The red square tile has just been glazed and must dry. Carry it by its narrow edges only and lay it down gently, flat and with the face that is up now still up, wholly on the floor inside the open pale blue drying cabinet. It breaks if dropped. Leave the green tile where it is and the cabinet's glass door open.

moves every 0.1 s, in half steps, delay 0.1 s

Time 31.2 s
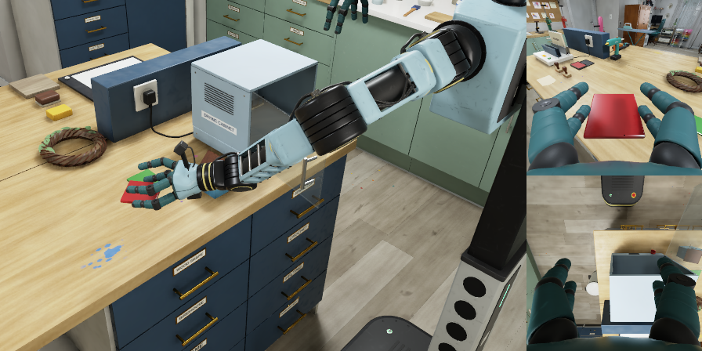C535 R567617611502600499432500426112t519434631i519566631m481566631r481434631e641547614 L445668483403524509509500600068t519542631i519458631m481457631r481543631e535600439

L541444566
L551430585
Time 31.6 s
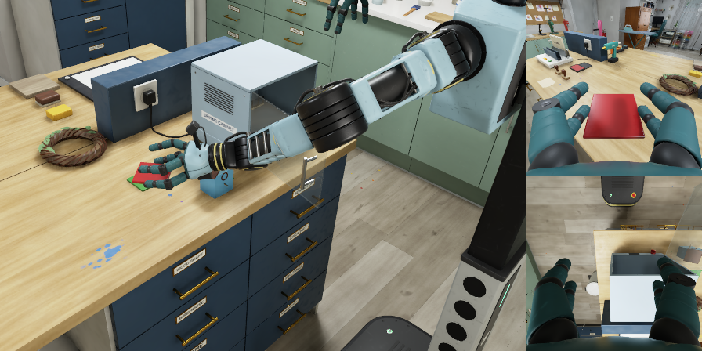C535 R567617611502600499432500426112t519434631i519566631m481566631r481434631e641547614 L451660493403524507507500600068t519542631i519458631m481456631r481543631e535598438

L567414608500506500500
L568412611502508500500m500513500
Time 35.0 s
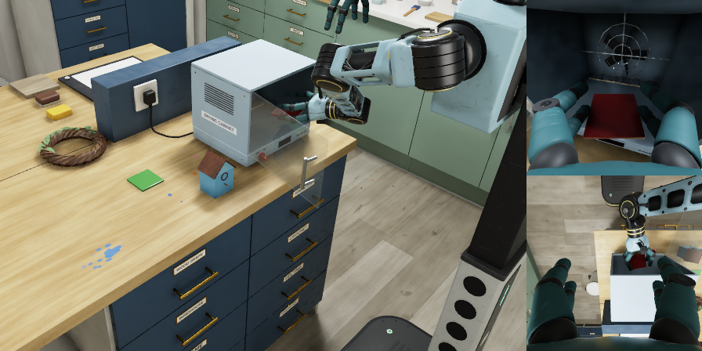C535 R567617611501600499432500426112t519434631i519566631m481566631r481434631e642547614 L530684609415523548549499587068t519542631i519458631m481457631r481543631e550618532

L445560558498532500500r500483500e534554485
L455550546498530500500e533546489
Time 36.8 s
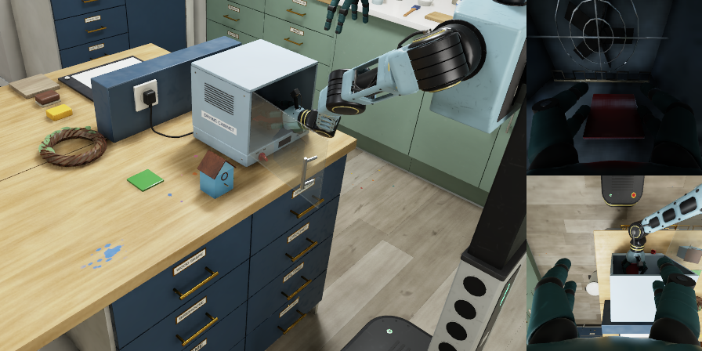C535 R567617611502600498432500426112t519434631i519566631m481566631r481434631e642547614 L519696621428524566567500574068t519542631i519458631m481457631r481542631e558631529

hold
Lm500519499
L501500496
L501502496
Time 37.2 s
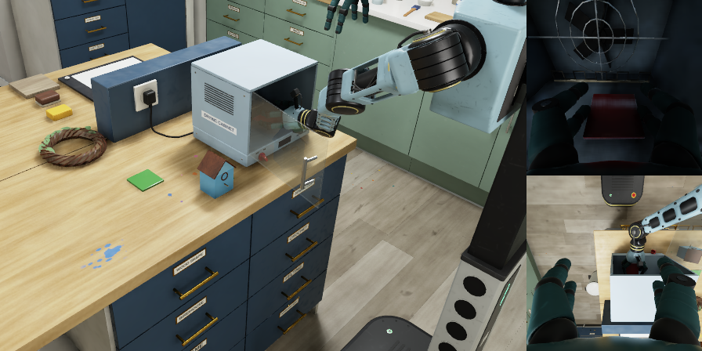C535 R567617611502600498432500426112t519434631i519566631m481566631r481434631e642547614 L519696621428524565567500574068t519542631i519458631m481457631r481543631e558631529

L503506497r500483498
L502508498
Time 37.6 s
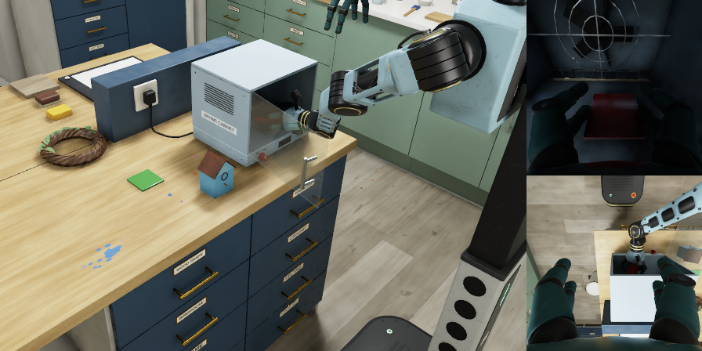C535 R567617611502600498432500426112t519434631i519566631m481566631r481434631e642547614 L519698621428524566567500574068t519542631i519458631m481457631r481543631e560632529

L501508496
L503508497m500519499
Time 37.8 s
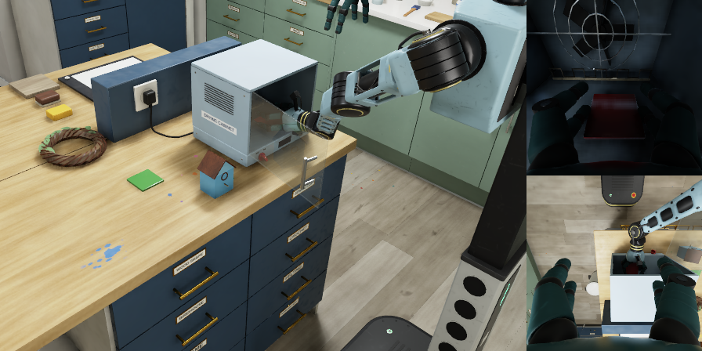C535 R567617611502600498432500426112t519434631i519566631m481566631r481434631e642547614 L519698621428524566567500574068t519542631i519458631m481457631r481543631e561632529

L501508496
L501508496r500482498
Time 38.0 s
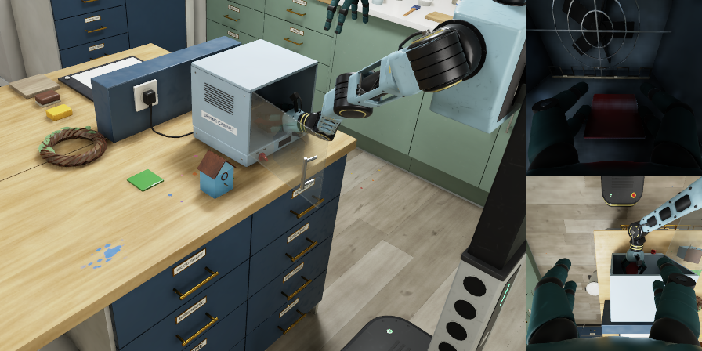C535 R567617611502600498432500426112t519434631i519566631m481566631r481434631e642547614 L519699621428524565567500574068t519542631i519458631m481458631r481543631e563633529

L503508497
L501508496
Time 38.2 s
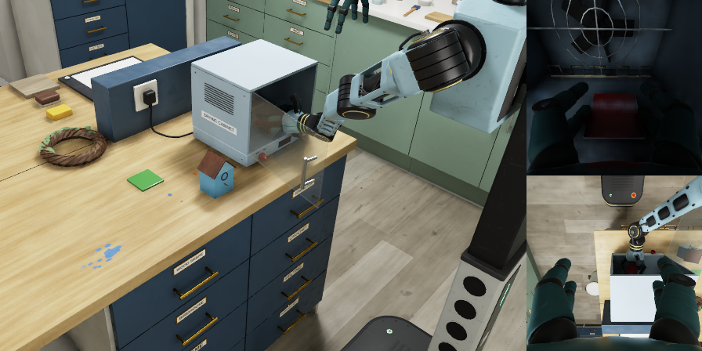C535 R567617611502600498432500426112t519434631i519566631m481566631r481434631e642547614 L519700621428524566568500574068t519542631i519458631m481457631r481543631e565634530

L503506497
L501496494r500482499
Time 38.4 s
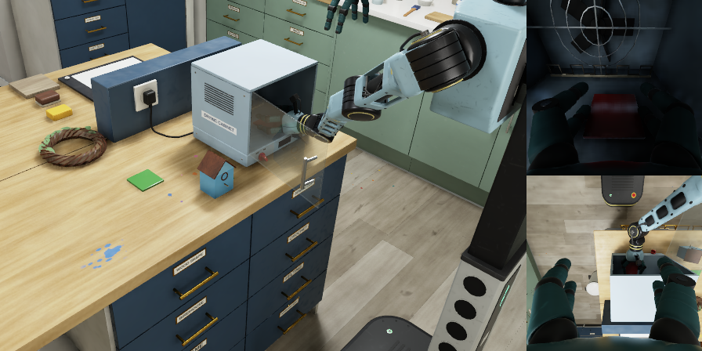C535 R567617611502600499432500426112t519434631i519566631m481566631r481434631e642547614 L519701621428523566568500574068t519542631i519458631m481457631r481543631e568635530

L501498494
Lr500481499
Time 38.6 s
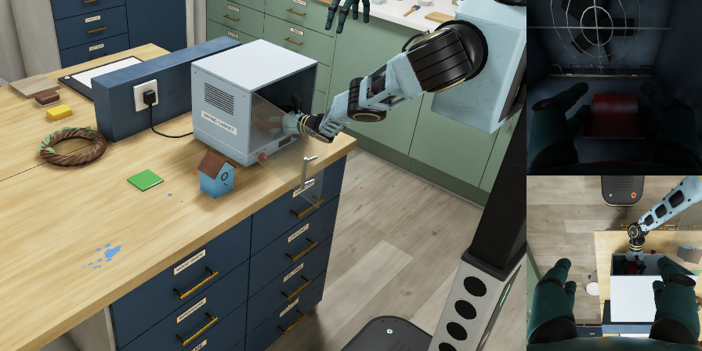C535 R567617611501600499432500426112t519434631i519566631m481566631r481434631e641547614 L519701621428523566568500574068t519542631i519458631m481457631r481543631e571636530

hold
L501498494
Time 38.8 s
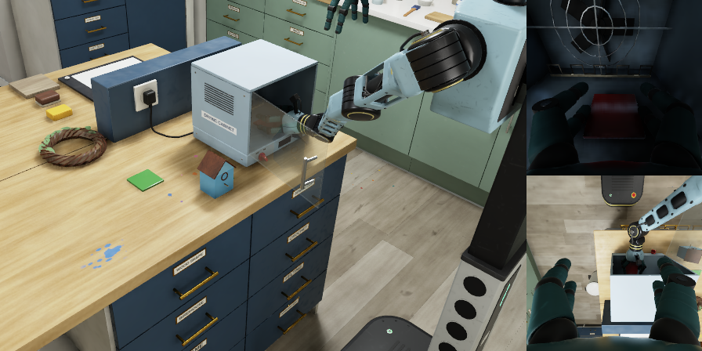C535 R567617611502600498432500426112t519434631i519566631m481566631r481434631e641547614 L519701621428524566567500574068t519542631i519458631m481457631r481543631e568635530

hold
L501498494t500505500i500495500m500514500r500485500
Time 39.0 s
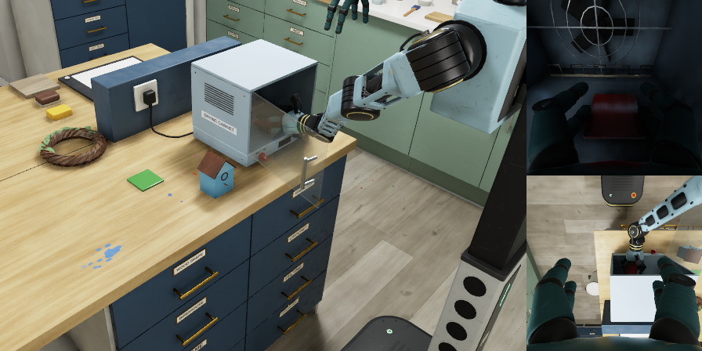C535 R567617611501600499432500426112t519434631i519566631m481566631r481434631e641547614 L519701621428524566567500574068t519542631i519458631m481458631r481543631e567635530

L502500492t500510500i500490500m500507502r500492502
Li500490500m500505502r500494502
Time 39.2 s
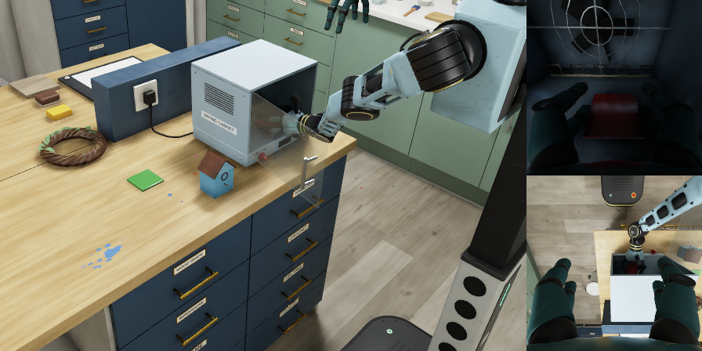C535 R567617611501600498432500426112t519434631i519566631m481566631r481434631e641547614 L519701621428524566567500574073t519545631i519456631m481457632r481543631e567635530

Lm500503501r500495502
Lm500501501r500497502
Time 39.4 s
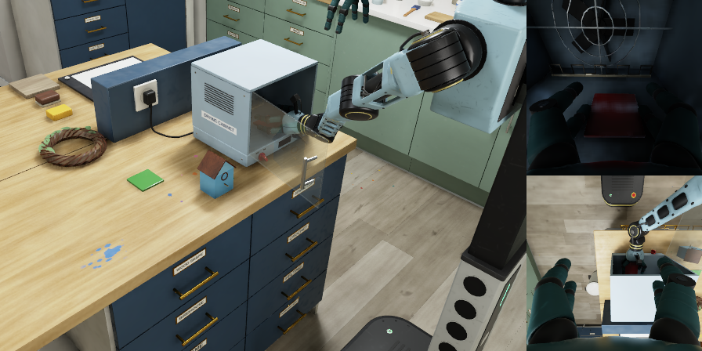C535 R567617611501600498432500426112t519434631i519566631m481566631r481434631e641547614 L519701621428523566567500574086t519551631i519449631m481457633r481544632e566635530

Lm500499500r500498501
Lm500498500r500500501
L504494493m500496499r500501500
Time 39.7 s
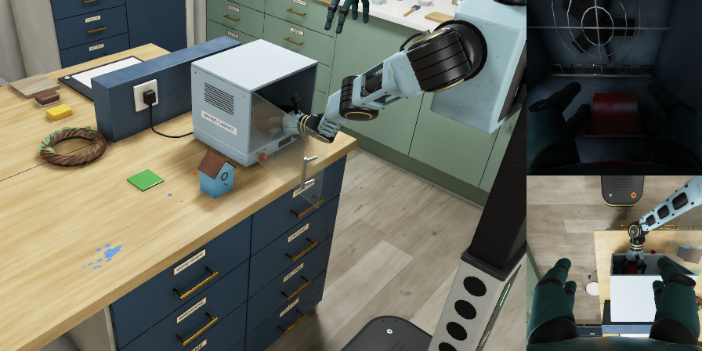C535 R567617611501600498432500426112t519434631i519566631m481566631r481434631e641547614 L519701621428523566567500574088t519552631i519447631m481456633r481545633e566635530

L509484488m500495499r500503499
L522472476m500494499r500504499
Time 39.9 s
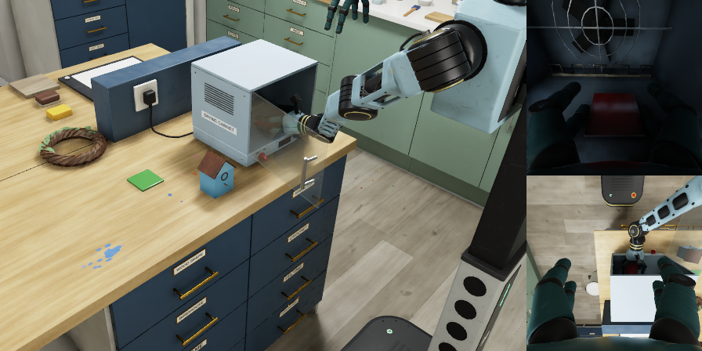C535 R567617611501600498432500426112t519434631i519566631m481566631r481434631e641547614 L519700621428524566568500574088t519552631i519447631m481454633r481545633e566635529

L536460465m500494499r500505499
L555452446r500505499
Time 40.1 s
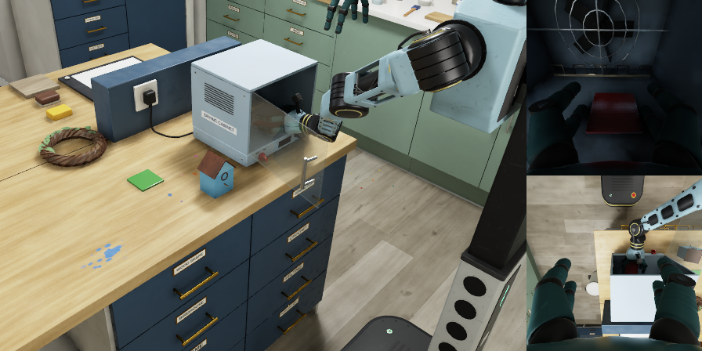C535 R567617612502600498432500426112t519434631i519566631m481566631r481434631e641547614 L521699619428524565567500574089t519552631i519447631m481451632r481548633e560633528

L570450431m500497499r500504499
L585448418r500503499
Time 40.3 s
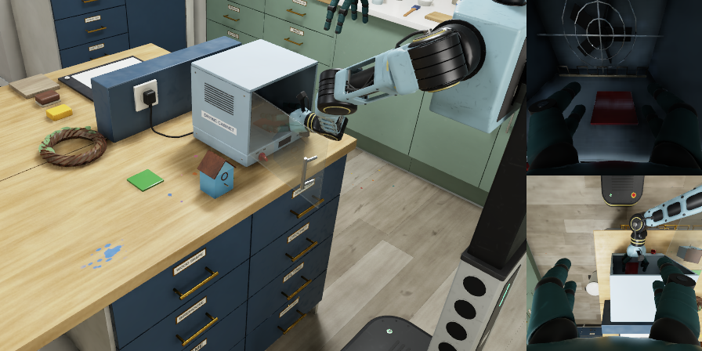C535 R567617611502600498432500426112t519434631i519566631m481566631r481434631e642547614 L525695615428524566568500574089t519552631i519447631m481448632r481550632e553630526

L593446410
L590448413
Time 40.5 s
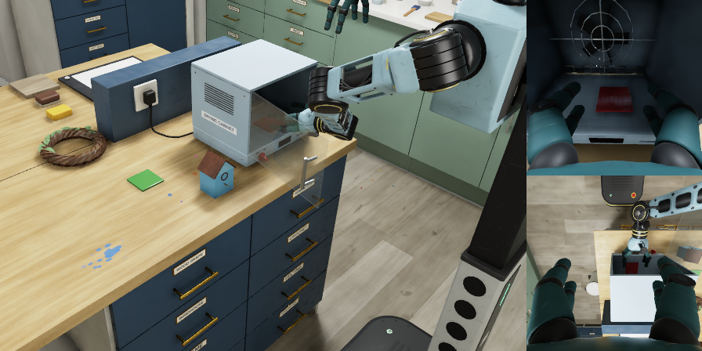C535 R567617611501600498432500426112t519434631i519566631m481566631r481434631e642547614 L531692609429524566568500574089t519552631i519447631m481447631r481552632e547627523

L583452420
L567462437e482488488
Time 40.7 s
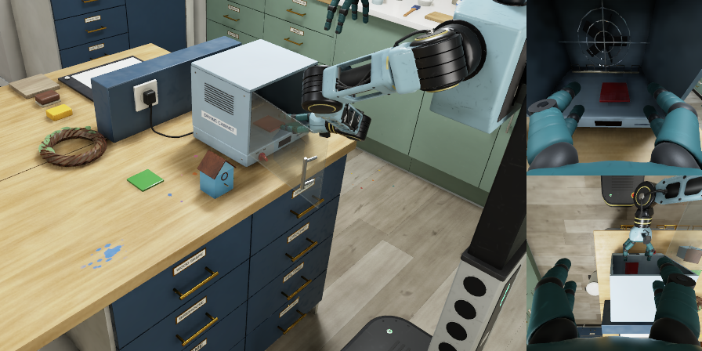C535 R567617611502600498432500426112t519434631i519566631m481566631r481434631e642547614 L538688602429524566568500573089t519552631i519447631m481447631r481552631e543626520

L549472453
L531482472
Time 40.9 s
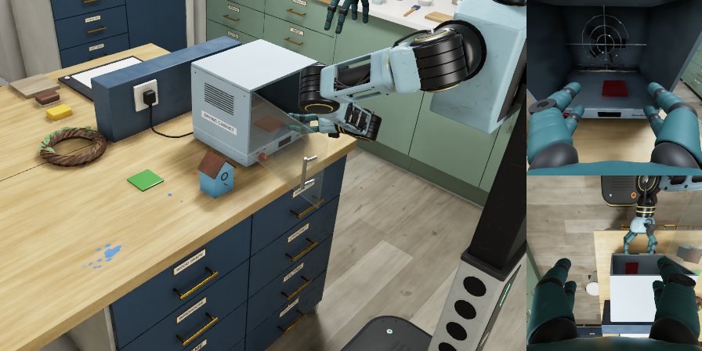C535 R567617611502600498432500426112t519434631i519566631m481566631r481434631e642547614 L544685598429524566568500573089t519552631i519447631m481447631r481553631e541625518

L516490483
hold
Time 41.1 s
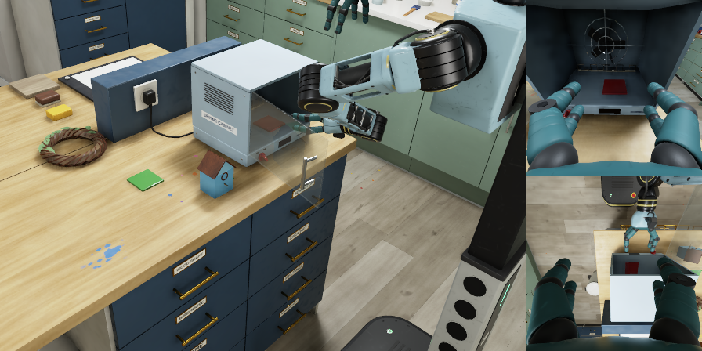C535 R567617611502600498432500426112t519434631i519566631m481566631r481434631e641547614 L546684595429524566568500574089t519552631i519447631m481447631r481553631e540624518

hold
hold
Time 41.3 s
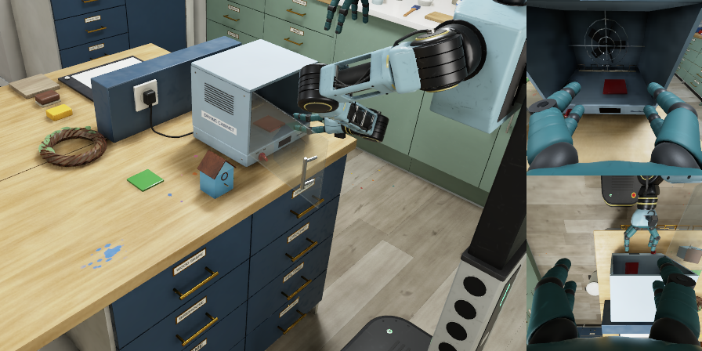C535 R567617611502600498432500426112t519434631i519566631m481566631r481434631e641547614 L546683595428524566567500574089t519552631i519447631m481447631r481553631e540624518

hold
hold
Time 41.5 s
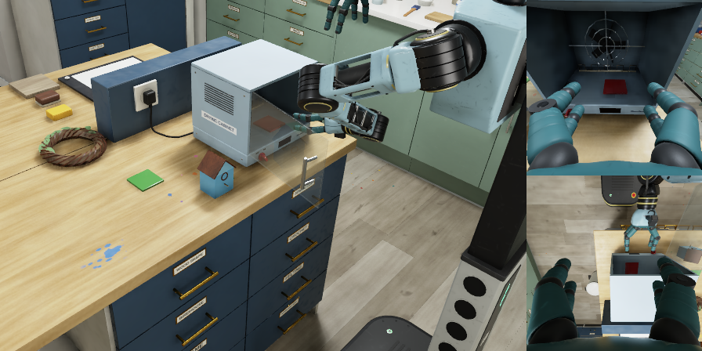C535 R567617611502600498432500426112t519434631i519566631m481566631r481434631e641547614 L546683595428524566567500574089t519552631i519447631m481447631r481553631e540624518

hold
hold
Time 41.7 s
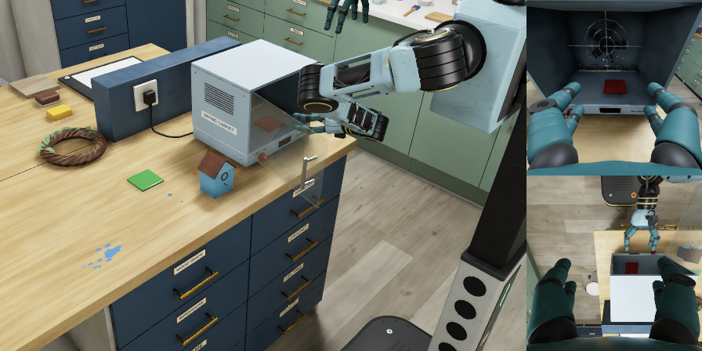C535 R567617611502600498432500426112t519434631i519566631m481566631r481434631e641547614 L546683595428524566567500574089t519552631i519447631m481447631r481553631e540624518

hold
hold
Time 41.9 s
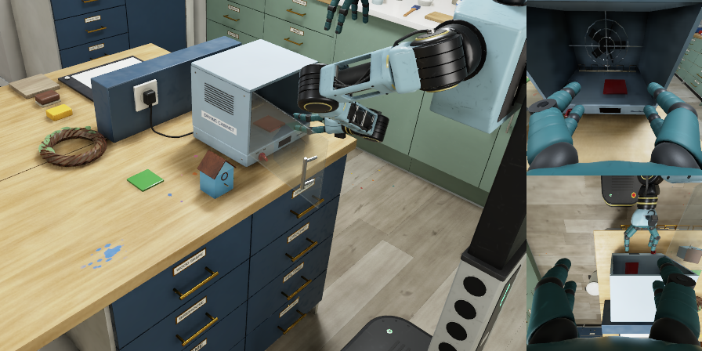C535 R567617611502600498432500426112t519434631i519566631m481566631r481434631e641547614 L546683595428524566567500574089t519552631i519447631m481447631r481553631e540624518

done
